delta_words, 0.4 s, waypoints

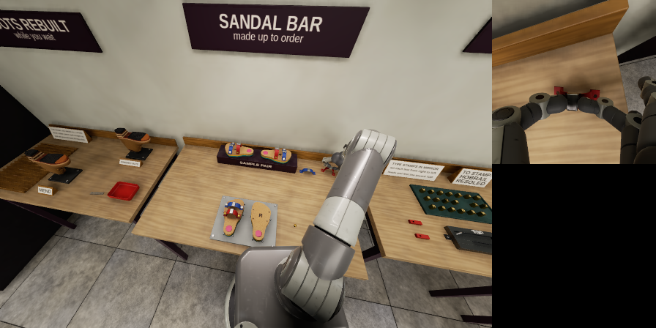R 558 831 680, -1 95 31, 89 15 -44, 13, tips 0 -21 158, 30 103 173, 0 15 158, -30 102 172. Base. Camera 1701, 0 76 65, 100 0 0

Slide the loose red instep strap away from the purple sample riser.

R up 4 cw 1 open 2t500498500i500500500m500501500r500500500 B500500500
